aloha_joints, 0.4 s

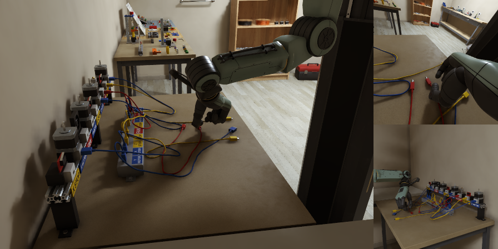R joints 5 2 83 -32 -112 158, 384 -162 23, 11 -32 -94, -95 -32 0, 8, tips 22 38 129, 24 76 130, 8 53 90, -13 48 80. Torso joints 788. Base. Camera 834 571 434, -42 -80 -43, -88 47 -1
[0.081, 0.039, 1.450, -0.552, -1.961, 2.761, 0.07, 0.022, 0.038, 0.129, 0.024, 0.076, 0.130, 0.008, 0.053, 0.090, -0.013, 0.048, 0.080, 0.788, 0.000, 0.000, 0.000]

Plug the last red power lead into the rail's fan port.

[0.082, 0.040, 1.454, -0.557, -1.965, 2.757, 0.06, 0.022, 0.037, 0.129, 0.024, 0.075, 0.130, 0.008, 0.052, 0.089, -0.013, 0.049, 0.080, 0.788, 0.000, 0.000, 0.000]
